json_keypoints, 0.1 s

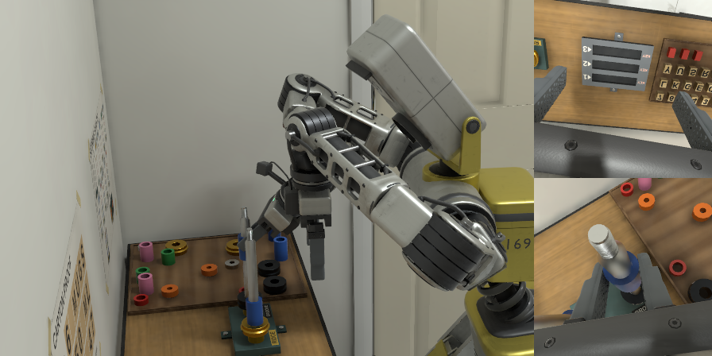R 426 -96 187, 70 -17 -69, -23 -97 0, 31. L 305 245 322, 0 0 -100, 0 100 0, 110. Base. Camera 364 1465 945, 1 -93 -37, -100 1 -5
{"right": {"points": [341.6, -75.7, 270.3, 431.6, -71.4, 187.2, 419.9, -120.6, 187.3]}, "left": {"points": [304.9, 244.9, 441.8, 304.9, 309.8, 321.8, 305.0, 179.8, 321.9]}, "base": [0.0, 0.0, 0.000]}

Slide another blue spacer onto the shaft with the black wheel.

{"right": {"points": [341.3, -76.3, 220.0, 430.2, -76.4, 136.8, 420.6, -116.7, 136.9]}, "left": {"points": [305.1, 244.7, 442.0, 305.1, 309.7, 322.0, 305.1, 179.7, 322.0]}}
